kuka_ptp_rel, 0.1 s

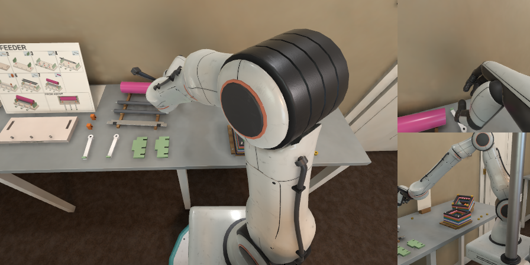R joints -35 15 119 -120 49 154, 691 265 944, 60 26 -76, 72 -58 38, 12, tips 24 42 155, 25 91 157, 9 62 105, -14 57 94, -30 56 84. Torso joints 417. Base. Head 0 54. Camera 14 158 1473, 58 0 -81, 0 -100 0

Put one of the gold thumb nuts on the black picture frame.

PTP_REL {A1 2.47, A2 0.49, A3 0.06, A4 -0.18, A5 -2.28, A6 -1.03}
GRIP(12.4)
